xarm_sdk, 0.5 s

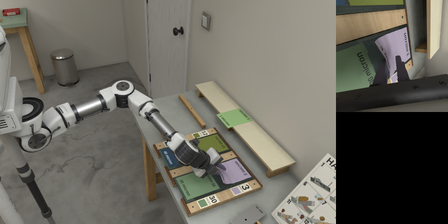R 876 -246 884, 70 0 -72, 72 1 70, 18. Base. Camera 415 -829 1732, 30 73 -62, 93 -37 1
arm.set_servo_cartesian([875.9, -246.3, 884.3, 135.8, 0.1, 90.5])
arm.set_gripper_position(142)
base.move(0.0, 0.0, 0.0)

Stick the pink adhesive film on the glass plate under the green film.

arm.set_servo_cartesian([874.9, -246.1, 884.3, 135.8, 0.1, 90.3])
arm.set_gripper_position(326)
